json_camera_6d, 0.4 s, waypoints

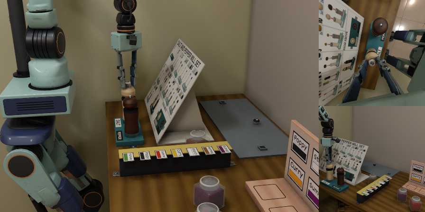R -117 -93 1386, 1 94 35, -80 21 -56, 33. Base. Camera 599, -1 -93 -36
{"arm": {"position": [-0.117, -0.093, 1.386], "rotation": [0.594, 0.278, -0.755, -0.804, 0.212, -0.555], "gripper": 0.033}, "base": [0.000, 0.000, 0.000]}

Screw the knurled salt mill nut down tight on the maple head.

{"arm": {"position": [-0.118, -0.093, 1.386], "rotation": [1.000, -0.001, -0.024, -0.022, 0.350, -0.937], "gripper": 0.033}, "base": [0.000, 0.000, 0.000]}
